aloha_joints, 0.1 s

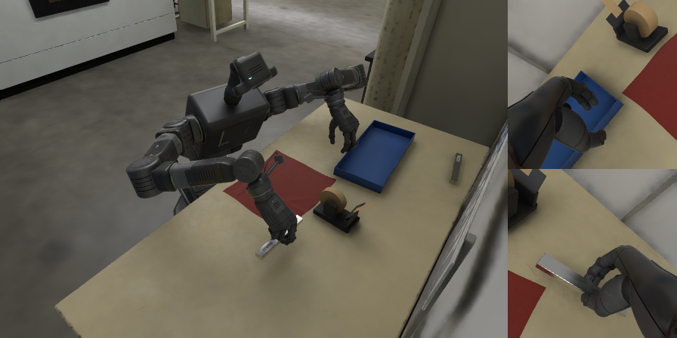R joints 132 40 -85 84 -98 76 -147, 694 -182 855, 0 0 -100, 97 23 0, 16, tips 15 29 124, 23 60 126, 6 60 125, -10 41 58, -21 40 53. L joints 145 56 -82 120 88 -94 64, 518 206 893, 0 0 -100, -100 0 0, 42, tips 15 -18 124, 23 -75 125, 6 -75 125, -10 -40 66, -22 -39 60. Torso joints 45. Base. Camera 1142 -581 1592, -63 43 -64, 57 82 0
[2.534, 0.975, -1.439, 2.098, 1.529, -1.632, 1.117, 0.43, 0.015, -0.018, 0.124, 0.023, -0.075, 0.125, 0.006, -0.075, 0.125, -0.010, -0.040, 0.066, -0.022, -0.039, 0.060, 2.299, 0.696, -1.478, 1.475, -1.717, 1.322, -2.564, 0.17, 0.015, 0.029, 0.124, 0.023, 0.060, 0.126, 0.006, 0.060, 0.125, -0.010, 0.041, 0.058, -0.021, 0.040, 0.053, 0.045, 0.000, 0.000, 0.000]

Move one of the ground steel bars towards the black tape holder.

[2.536, 0.973, -1.438, 2.094, 1.530, -1.633, 1.116, 0.44, 0.015, -0.018, 0.124, 0.023, -0.076, 0.125, 0.006, -0.075, 0.124, -0.010, -0.040, 0.066, -0.021, -0.038, 0.060, 2.390, 0.791, -1.500, 1.667, -1.696, 1.401, -2.406, 0.01, 0.018, 0.057, 0.113, 0.021, 0.045, 0.120, 0.005, 0.048, 0.119, -0.010, 0.041, 0.058, -0.021, 0.041, 0.052, 0.044, 0.000, 0.000, 0.000]
